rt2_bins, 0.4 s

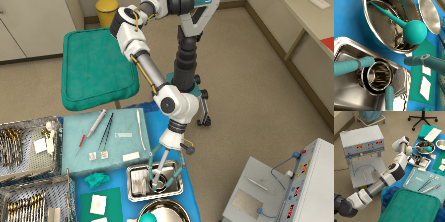R 847 -446 80, 55 -47 -69, -30 -88 36, 57, tips 0 -35 199, 30 17 199, -31 17 199. Camera 1046 -493 859, -51 18 -84, 30 95 2

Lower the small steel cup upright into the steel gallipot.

0 124 131 146 128 128 128 161 128 125 128 131 130 128 126 130 128
